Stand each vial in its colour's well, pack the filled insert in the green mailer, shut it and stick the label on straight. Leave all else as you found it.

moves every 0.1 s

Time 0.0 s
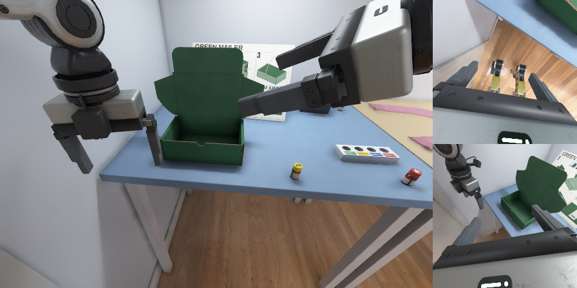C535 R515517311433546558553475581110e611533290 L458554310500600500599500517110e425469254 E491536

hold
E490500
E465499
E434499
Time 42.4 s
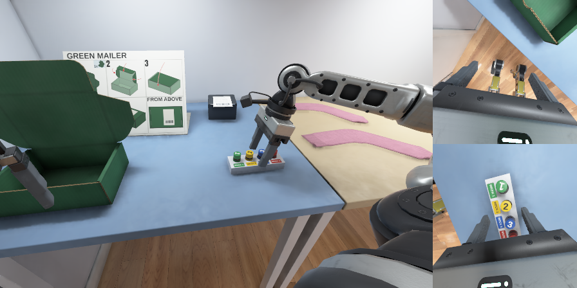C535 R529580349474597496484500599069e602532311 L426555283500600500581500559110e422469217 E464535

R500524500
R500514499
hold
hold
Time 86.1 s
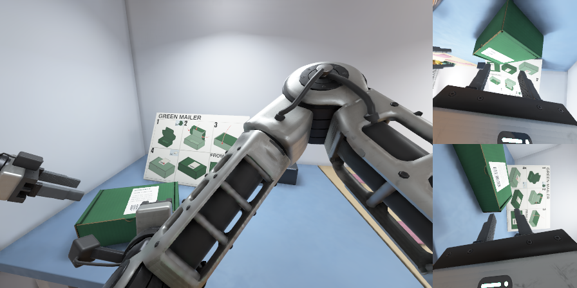C518 R473564328481534592493406534040e533504310 L420557341559561553433500574060e378529240 E482518

done
